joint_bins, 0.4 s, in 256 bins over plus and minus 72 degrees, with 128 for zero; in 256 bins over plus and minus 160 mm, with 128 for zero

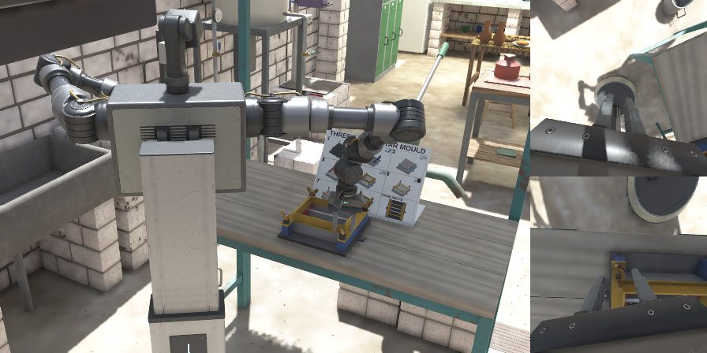R joints 76 100 -123 128 -49 -25 127, 171 -519 960, 0 0 -100, 32 95 0, 46. L joints 100 29 -114 130 -69 -5 26, 399 199 1074, 0 0 -100, 31 -95 0, 20. Torso joints 912. Base. Camera -1426 -82 1933, 90 -10 -43, -10 -99 1

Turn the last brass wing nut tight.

134 131 132 116 122 139 95 106 128 128 128 128 128 128 128 46 128 128 128 128
